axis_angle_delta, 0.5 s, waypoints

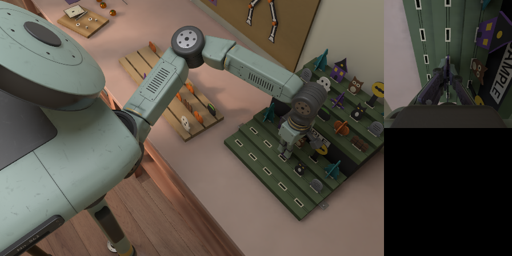R 655 -264 890, 0 0 -100, 100 -6 0, 2. Base. Camera 73 -475 1800, 37 42 -83, 75 -66 1

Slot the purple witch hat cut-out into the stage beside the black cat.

position: 0.0 0.1 -0.5; rotation: -0.82 -0.45 -0.35 0.2; gripper: 0.0
base: 0.0 0.0 0.0
